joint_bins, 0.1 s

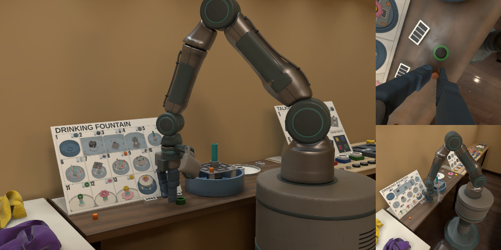R joints -29 34 126 0 20 -61, 402 210 33, 0 0 -100, -100 0 0, 14. Torso joints 180. Base. Camera -619 1073 470, 73 -67 -14, -68 -74 -1

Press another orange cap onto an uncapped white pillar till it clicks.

136 123 125 128 136 120 0 128 128 128 128
